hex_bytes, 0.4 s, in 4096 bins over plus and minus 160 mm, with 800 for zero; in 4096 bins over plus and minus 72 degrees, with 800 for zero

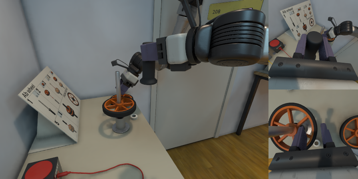R -76 293 664, -60 78 -16, -27 -1 96, 36. L 43 58 366, -72 19 67, 68 0 73, 33. Base. Camera 475, -1 40 91, 100 1 0

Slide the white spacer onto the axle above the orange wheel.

4B07A26077838F68729CE800800800800800800FFF800800800
